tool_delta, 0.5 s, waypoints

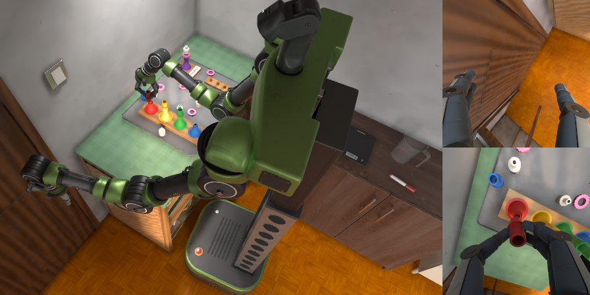R -242 1171 1033, 0 100 0, 100 0 2, 17, tips 0 -17 145, 12 18 147, -12 17 148. L -551 1180 498, -47 88 9, 86 48 -17, 126, tips 0 75 145, 12 -74 147, -12 -74 147. Base. Camera 1325, 8 84 54, 100 -9 0

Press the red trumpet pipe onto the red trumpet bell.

R509503511501500501486t500505499i500496498m500495498 L500500500499500500500 B500500500
